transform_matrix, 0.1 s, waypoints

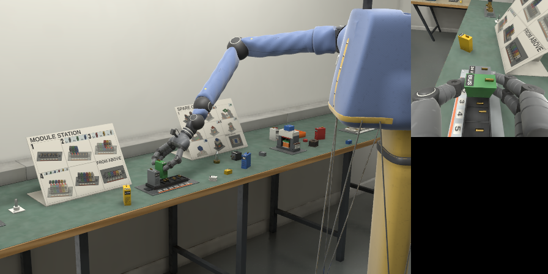R 935 76 103, 55 51 -66, 69 -72 1, 51, tips 0 -36 176, 15 37 178, -15 37 178. Base. Camera 617 2420 853, 5 -97 -25, -100 -5 1
matrix: 0.467 0.690 0.553 0.935 0.461 -0.723 0.514 0.076 0.755 0.015 -0.656 0.103; gripper: 0.051; thumb: 0.000 -0.036 0.176; index: 0.015 0.037 0.178; middle: -0.015 0.037 0.178
base: 0.000 0.000 0.000

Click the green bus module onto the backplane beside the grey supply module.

matrix: 0.467 0.689 0.554 0.934 0.459 -0.725 0.514 0.075 0.755 0.015 -0.655 0.098; gripper: 0.037; thumb: 0.000 0.008 0.156; index: 0.015 0.000 0.165; middle: -0.015 0.000 0.165
base: 0.000 -0.001 0.000
